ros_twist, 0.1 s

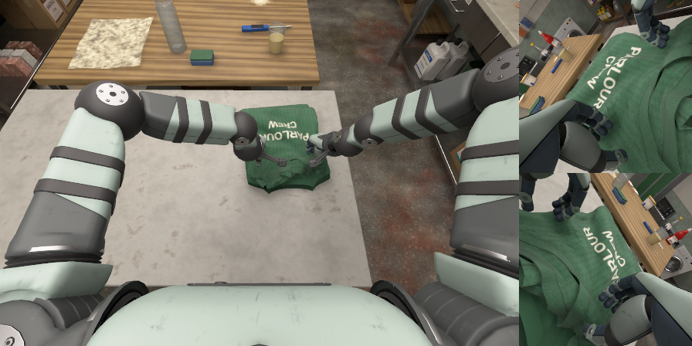R 514 -172 88, -9 -1 -100, 95 30 -9, 35, tips 13 15 105, 17 63 105, 3 64 106, -11 64 102. L 510 -2 88, -8 -1 -100, -99 13 8, 31, tips 13 -18 105, 18 -61 105, 3 -61 105, -11 -62 102. Base. Head 0 62. Camera 120 -1 726, 47 0 -88, 0 -100 0

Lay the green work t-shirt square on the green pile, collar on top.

right_twist: {linear: {x: 0.003, y: -0.009, z: 0.023}, angular: {x: 0.00, y: 0.00, z: 0.00}}
right_gripper: {position: 0.036}
right_thumb: {thumb_x: 0.000, thumb_y: 0.000, thumb_z: 0.000}
right_index: {index_x: 0.000, index_y: 0.000, index_z: 0.000}
right_middle: {middle_x: 0.000, middle_y: 0.000, middle_z: 0.000}
right_ring: {ring_x: 0.000, ring_y: 0.000, ring_z: 0.000}
left_twist: {linear: {x: 0.005, y: -0.001, z: 0.033}, angular: {x: 0.00, y: 0.00, z: 0.00}}
left_gripper: {position: 0.031}
left_thumb: {thumb_x: 0.000, thumb_y: 0.000, thumb_z: 0.000}
left_index: {index_x: 0.000, index_y: 0.000, index_z: 0.000}
left_middle: {middle_x: 0.000, middle_y: 0.000, middle_z: 0.000}
left_ring: {ring_x: 0.000, ring_y: 0.000, ring_z: 0.000}
cmd_vel: {linear: {x: 0.000, y: 0.000}, angular: {z: 0.00}}
head: {pan: 0.00, tilt: 0.00}
